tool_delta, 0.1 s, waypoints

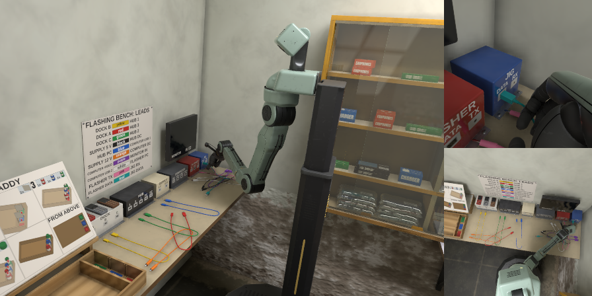R -31 779 1938, -44 89 9, 22 1 98, 5, tips 22 39 129, 24 74 131, 8 52 88, -13 49 79. Base. Camera 817, 2 31 95, 100 -7 0

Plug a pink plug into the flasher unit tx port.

R495500506504506492501t500499500i499501500m500500501r500500500 B500500500
